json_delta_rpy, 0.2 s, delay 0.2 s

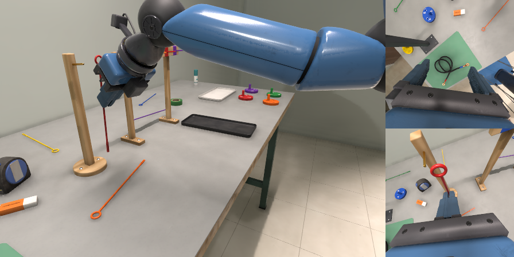R 524 -403 190, 62 -41 -66, -59 -81 -5, 2. L 608 -71 289, 19 -13 -97, -96 -21 -16, 94. Base. Camera 342 81 327, -1 -92 -39, -100 1 0

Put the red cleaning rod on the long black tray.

{"right": {"position": {"x": -19.8, "y": -25.4, "z": 9.2}, "rotation": {"roll": 7.3, "pitch": -4.9, "yaw": -7.3}, "grip": 0.00}}
